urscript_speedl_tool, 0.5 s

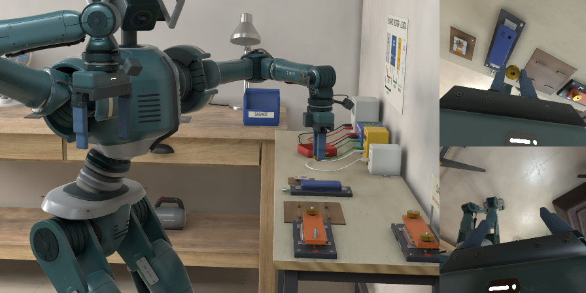R -207 266 1300, 0 100 0, -50 0 -87, 110. L 273 440 1937, 0 100 1, 14 1 -99, 29. Base. Camera 1362, 0 21 98, 100 -1 0

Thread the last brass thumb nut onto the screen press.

speedl(in_tool([0.000, 0.000, 0.000, 0.00, 0.00, 0.00]), a=5) # right
rq_move(0) # right
speedl(in_tool([-0.082, 0.264, 0.000, 0.01, 0.00, -0.74]), a=5) # left
rq_move(207) # left
set_base([0.000, 0.000, 0.000])
